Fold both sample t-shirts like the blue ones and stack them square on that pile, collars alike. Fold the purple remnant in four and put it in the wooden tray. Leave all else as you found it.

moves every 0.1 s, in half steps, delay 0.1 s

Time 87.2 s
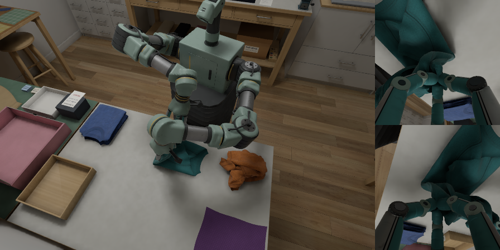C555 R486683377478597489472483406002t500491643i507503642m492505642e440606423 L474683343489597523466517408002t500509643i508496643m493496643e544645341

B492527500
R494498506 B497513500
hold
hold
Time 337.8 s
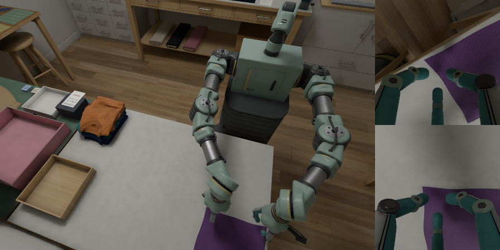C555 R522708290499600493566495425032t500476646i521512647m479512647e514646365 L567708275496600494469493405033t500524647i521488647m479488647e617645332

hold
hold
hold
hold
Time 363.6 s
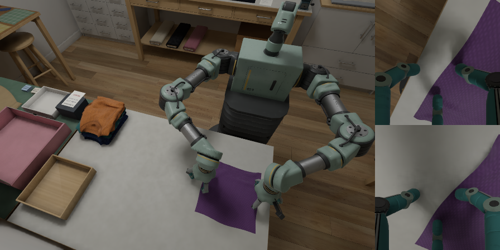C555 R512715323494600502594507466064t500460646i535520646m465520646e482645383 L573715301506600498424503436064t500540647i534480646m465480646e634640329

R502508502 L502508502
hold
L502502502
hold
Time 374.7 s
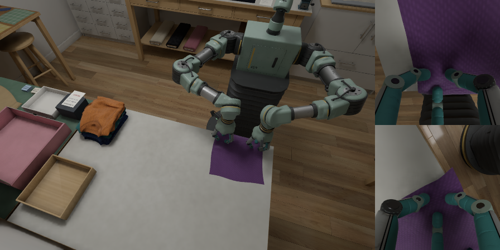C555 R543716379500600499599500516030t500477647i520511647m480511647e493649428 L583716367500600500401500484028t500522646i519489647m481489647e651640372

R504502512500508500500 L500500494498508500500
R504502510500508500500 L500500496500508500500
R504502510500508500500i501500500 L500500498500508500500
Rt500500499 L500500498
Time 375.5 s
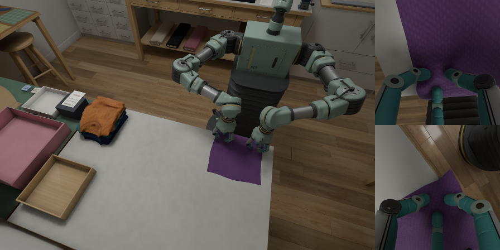C555 R544716381500600499600500508028t500477647i519511646m481511647e493648429 L583716365500600500400500491029t500522646i519489647m481488647e651639372

Rt500499500i502501500 Lt500501500i501499500
R502496504t500498500i503501500m499500500 L502494502i502499500m499499500
R502486504i503501500 L502486502
R502478506t500496501i505502501m498501501 L504478504t500502500i503499500m497498500
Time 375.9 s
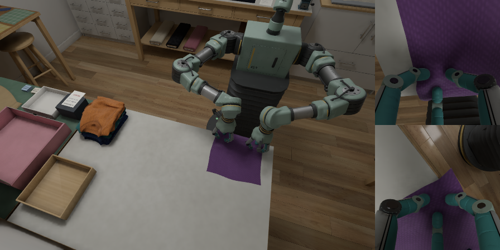C555 R544716381500600500600500508030t500477646i520512646m481511646e493648429 L583716365500600500400500492030t500523646i520488647m480488647e651639372

R502474506498500500500t500498500i501501500 L504474506t500501500i501500500m499500500
R502478508496498500500t500497500i502501500m497502500 L504478508496498502500t500503500i503498500m497499500
R502482508492496502500t500499500i499500500m499501500 L504482510492498504500t500501500i500499500m499500500
R502486508488494504500t500496500i503502500m496503500 L506486510488496506500t500504500i504498500m496498500
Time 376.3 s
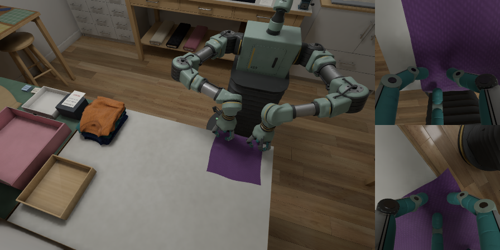C555 R544713382500600499600500509035t500474647i523513646m478512647e492646429 L583713366500600499400500491035t500525646i522487647m478487647e652637372

R502486510484494506500t500499500i501500500m499501500 L510488512484494506500t500501500i501500500m499500500
R500488512484494506500t500495500i505503500m495503500 L512490512484492506500t500505500i505497500m496497500
R498490514484494508500t500499500i501500500m499500500 L514490516484492506500t500501500i500499500m499500500
R496492514484494508500t500495500i505503500m494503500 L516490518484494506500t500506500i505497500m495497500
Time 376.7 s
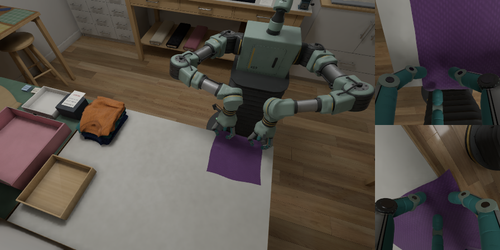C555 R544711383497599490599505512042t500470647i525515647m475515647e490644431 L585711367496599490401495488042t500529647i525486647m475485647e655635373

R496492516482492508500t500499500i501501500m499501500 L516492518482494506500t500502500i501499500m499499500
R496494516482492508500t500494500i506503500m494503500 L516494518482494506500t500507500i506497500m494497500
R498494516482492508500t500498500i501501500m499501500 L514494518482492508500t500502500i501499500m499499500
R500496516482494508500t500493500i506504500m494504500 L512496518480492508500t500507500i506496500m494496500
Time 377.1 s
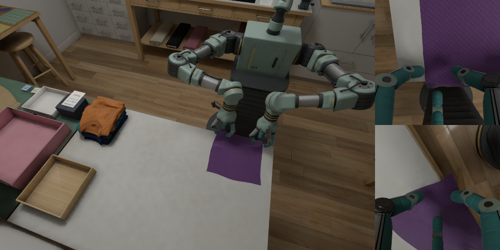C555 R543710385492597479598511516051t500466647i529517647m471517647e488644434 L587710370493597479402489485051t500534647i529483647m471483647e658633373

R502498514482494506500t500498500i501501500m499501500 L510498516480494508500t500501500i501499500m499499500
R502502514480496506500t500493500i507504500m493504500 L508502516480496506500t500507500i507496500m493496500
R504504514480498506500t500498500i502501500m498501500 L506504514482498506500t500502500i502499500m498499500
R504508514480500506500t500493500i507504500m493504500 L506508514482500506500t500508500i508496500m492496500
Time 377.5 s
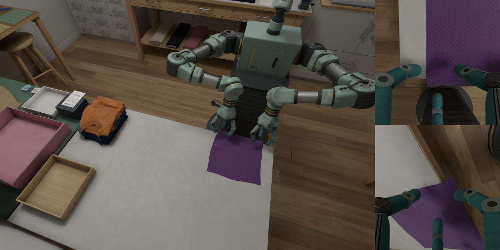C555 R543710387489594467597517517062t500460647i534520647m467520647e486644436 L589710372489594467403483483062t500540647i533480647m467480647e659632373

R506510514482500506500t500498500i501501500m498501500 L504510514480500506500t500502500i502499500m498499500
R506512512482500506500t500493500i507504500m493504500 L504514512480500506500t500507500i507496500m493496500
R506514512482500506500t500499500i501501500m499500500 L504514512482500506500t500501500i501500500m499499500
R504516510482500506500t500493500i507504500m494503500 L504516508484500504500t500506500i506497500m494496500
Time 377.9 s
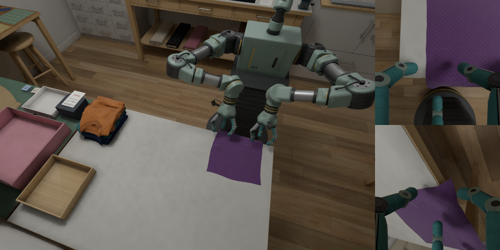C555 R543712389486590458596522515071t500456647i537522647m463522647e486647436 L589712374486589457404478485071t500544647i537478647m462478647e657633373

R502518506484500506500t500499500i501500500m499500500 L504516506484500504500t500501500i501500500m499500500
R502518502486500506500t500495500i505503500m495503500 L500518502486500504500t500505500i505497500m495497500
R500520500486500504500t500500499i501500500m499501500 L500522500486500504500t500501500i501499500m499500500
R500522498488500504500t500496500i504502500m496502500 L500522498488500504500t500504500i504498500m496498500
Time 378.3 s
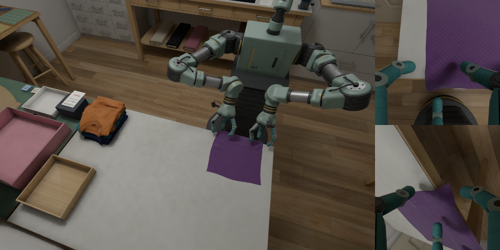C555 R543715389483584448595528512081t500451647i542524647m458524647e487651434 L589715374483584448405473487082t500549647i542476647m458476647e654634373

R500522498488500504500 L500522498488500504500
R502516498 L500516500
hold
R502500500498500500500
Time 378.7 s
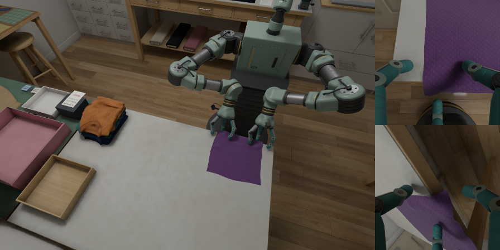C555 R543719388481580443595530511087t500448647i545526647m456525647e487656434 L589719373481580443405470489087t500552647i545475647m455474647e650638372

hold
hold
hold
L500498500
hold
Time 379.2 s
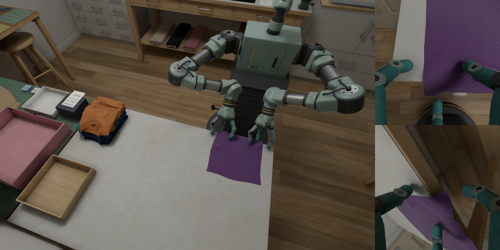C555 R543719388481580443595530511087t500448647i545526647m455525647e487656434 L589719373481580443405470489088t500552647i545474647m455474647e650638372

R500498496 L500498494
R498498490502500500500 L500498490
R496498484 L498498482502500500500
R494496480504500500500 L496498480
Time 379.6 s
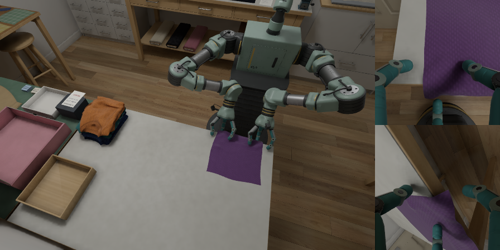C555 R543720387481580443595530511087t500448647i545526647m455525647e487656434 L589719372481580443405470489088t500552647i545474647m455474647e651638372

R494496478 L496498478504500500500
R494496478504500498500 L496498480
R494498482 L496498480
R496498486m501500500 L496498484502500498500
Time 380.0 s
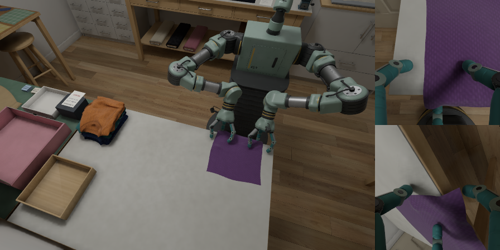C555 R541720383482582445595529511087t500448647i545526647m455525647e487656434 L588720368482581445405471488088t500552647i545474647m455474647e653639372

Rt500506499i492496499m508496499 L498496492t500494500i492504499m507504499
R502496502t500504500i497498500m504498500 L502496502t500496500i497502500m503502500
R504496506i497498500 L504496506t500499500i499500500m501500500
R504494508t500508499i489494498m510494498 L504494508t500491498i489506498m511506498e500494500
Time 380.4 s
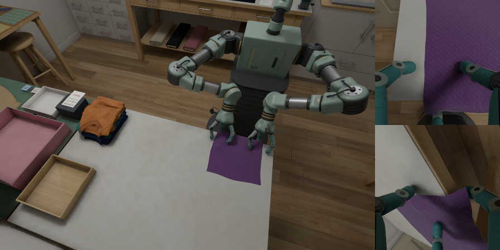C555 R541720382482582445595529512079t500452647i542524647m460523646e487656435 L587719367482582446405472488079t500548647i541477647m458476647e654639372

R504494508t500519496i476486494m523487494 L504494508t500481496i477513494m523513494e500494500
R502494508t500519496i476486494m523487494 Lt500480496i476514493m524514493e500496500
R502494506t500507499i487492497m509495498 L502496506t500486498i484509496m519511495
R500494502t500493503i502501502m489508504 L500494502t500507503i511493504m496498502
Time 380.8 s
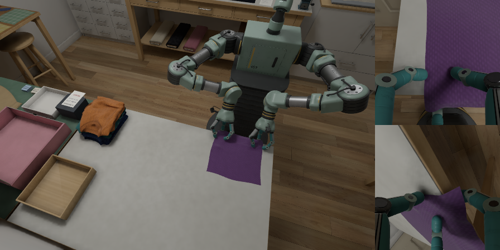C555 R542719384482582445595528512045t500470643i531518645m477511642e487656435 L588719368483582446405472488042t500530643i520489641m470483644e653638372

R500494502i504502502m484511505 L500494500i518489506m494496503
R502496502t500496502i502501502m490507504 L500494502t500507503i515491505m495497503
R502496506m499501501 L502496506t500501501i504498502m498499502
R504494508t500504500i499500500m505497500 L504494508t500497500i496502500m504502500
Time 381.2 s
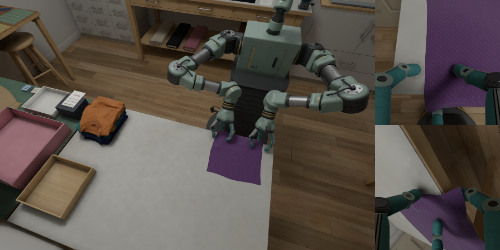C555 R542719384482582445595529512062t500462647i534519647m465520647e487655435 L588719368482582446405472488061t500537647i534480647m466480647e653637372

R504494508m505497499 L504496508t500492498i488507497m512507497
R504496508t500507498i490494497m509495497 L504496508t500496500i496502499m505503499
R504496508t500517495i476486491m521488492 L504496508t500495499i494504498m507504498
R504496508t500504500i496497500m503498500 Lt500496499i495503499m507504498
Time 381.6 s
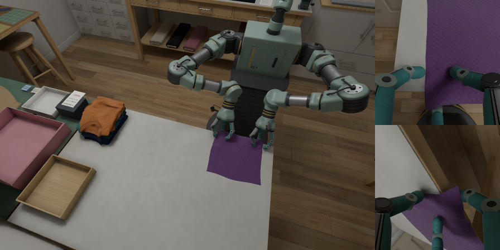C555 R542718385482582445595529511047t500469645i528516646m473516645e487655435 L588718369482582445405472488047t500531646i527484646m473484646e653637372

R504494506t500498501i499500500m499500501 L502496506t500495499i493504499m508505498
R502494504t500496501i499499500m497502502 L502496506m505503499
R502496506t500503500i495497499m504498500 L504496508t500497500m504503499
R502496508t500505499i494496499m506497499 L504494508t500497500i498501500m504503499
